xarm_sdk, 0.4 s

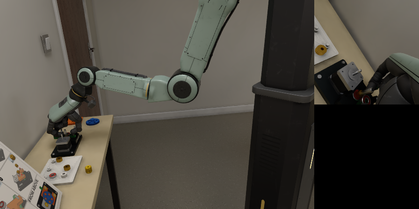R 564 350 880, 22 -10 -97, 41 91 0, 13, tips 23 32 129, 24 74 132, 8 54 76, -14 52 68. Base. Camera -307 644 1313, 69 -62 -36, -68 -73 -6
arm.set_servo_cartesian([563.6, 350.4, 880.0, -179.7, 14.1, 155.8])
arm.set_gripper_position(94)
arm.move_thumb(23.4, 32.4, 129.3)
arm.move_index(23.5, 74.4, 131.6)
arm.move_middle(8.1, 54.1, 76.0)
arm.move_ring(-14.2, 51.9, 67.6)
base.move(0.0, 0.0, 0.0)

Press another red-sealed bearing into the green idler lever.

arm.set_servo_cartesian([564.1, 349.8, 886.0, -179.8, 14.1, 155.8])
arm.set_gripper_position(109)
arm.move_thumb(24.0, 31.1, 129.9)
arm.move_index(22.9, 74.6, 131.6)
arm.move_middle(8.1, 53.3, 76.6)
arm.move_ring(-14.2, 51.5, 68.7)
